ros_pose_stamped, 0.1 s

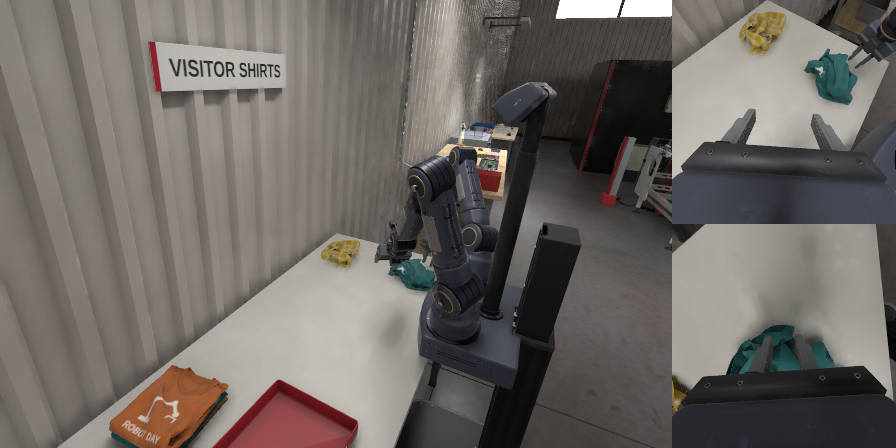R 280 -448 61, 13 -4 -99, -94 31 -14, 32. L 344 -31 247, 38 -60 -70, -85 -53 0, 80. Base. Camera -26 1124 889, 42 -82 -39, -88 -47 4
right_pose: {position: {x: 0.2798, y: -0.4484, z: 0.0610}, orientation: {x: -0.584, y: 0.808, z: -0.056, w: 0.042}}
right_gripper: {position: 0.0320}
left_pose: {position: {x: 0.3440, y: -0.0312, z: 0.2473}, orientation: {x: 0.808, y: -0.447, z: 0.337, w: 0.185}}
left_gripper: {position: 0.0803}
base: {forward: 0.0000, left: 0.0000, turn_left: 0.000}

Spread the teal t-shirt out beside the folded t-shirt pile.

right_pose: {position: {x: 0.2807, y: -0.4491, z: 0.0501}, orientation: {x: -0.585, y: 0.808, z: -0.056, w: 0.043}}
left_pose: {position: {x: 0.3440, y: -0.0313, z: 0.2473}, orientation: {x: 0.808, y: -0.447, z: 0.337, w: 0.185}}
base: {forward: -0.0001, left: -0.0001, turn_left: 0.000}
